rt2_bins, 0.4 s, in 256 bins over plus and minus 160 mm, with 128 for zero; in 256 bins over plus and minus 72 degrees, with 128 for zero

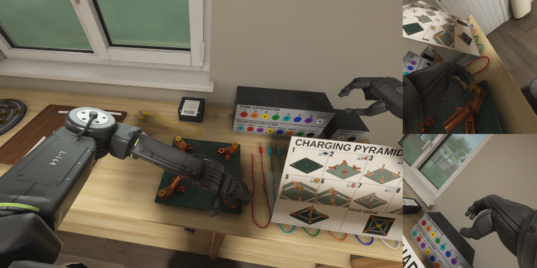R 511 -290 371, 58 27 -76, 70 32 64, 28, tips 13 19 105, 20 59 105, 5 60 105, -8 34 55, -18 33 50. L 362 -73 50, 0 1 -100, -24 97 1, 24, tips 7 -26 101, 20 -63 105, 5 -62 105, -8 -34 54, -18 -34 47. Base. Head 8 48. Camera 131 9 630, 66 9 -74, 14 -99 0

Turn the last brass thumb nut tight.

0 128 129 128 128 128 128 166 128 128 128 128 128 128 128 128 128 128 128 128 128 128 128 128 129 129 128 128 178 184 126 123 128 128 137 128 128 135 128 128 128 128 129 129 130 128 128 128 128 128
